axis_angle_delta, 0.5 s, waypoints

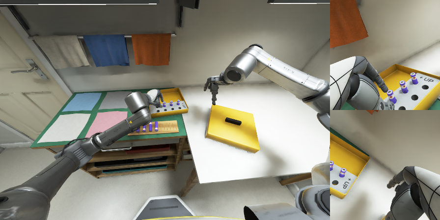R 612 -285 177, 0 0 -100, 100 0 0, 74, tips 9 -10 133, 17 112 134, 7 47 80, -11 44 71. L 641 -18 110, 24 -37 -90, -92 20 -33, 11, tips 15 -31 134, 16 -70 136, 7 -47 80, -11 -44 71. Base. Head -4 45. Camera 136 -7 563, 70 -4 -71, -6 -100 0

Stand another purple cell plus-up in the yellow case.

right position: 0.0 0.0 0.0; rotation: -0.81 -0.54 -0.22 0.1; gripper: 7.4; thumb: 0.0 0.0 0.0; index: 0.0 0.0 0.0; middle: 0.0 0.0 0.0; ring: 0.0 0.0 0.0
left position: -3.1 0.8 0.2; rotation: 0.64 -0.43 -0.64 24.7; gripper: 1.0; thumb: 0.0 0.0 0.0; index: 0.0 0.0 0.0; middle: 0.0 -0.1 0.0; ring: 0.0 0.0 0.0
